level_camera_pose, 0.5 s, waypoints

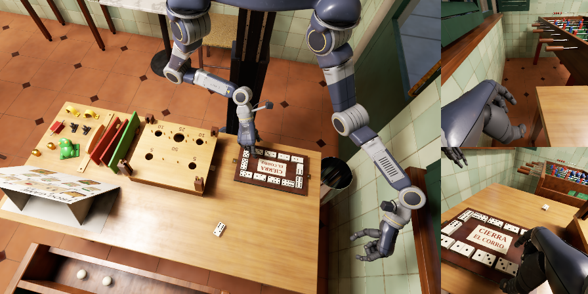R 175 950 518, 41 91 -9, -22 0 -97, 46, tips 15 5 124, 15 88 125, 7 44 74, -10 40 66, -21 39 59. L 477 897 113, -56 83 -5, -8 0 100, 26, tips 15 -18 124, 15 -76 126, 6 -43 74, -10 -41 66, -21 -39 60. Base. Camera 1789, 2 88 48, 100 -2 0
R544737380541591491478500403046t500500500i500500500m500500500r500500500l500500500 L619724278444583495492500600026t500500500i500500500m500500500r500500500l500500500 B500500500

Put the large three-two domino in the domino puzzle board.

R521714365551586496492500400046m500500499 Ll500500501
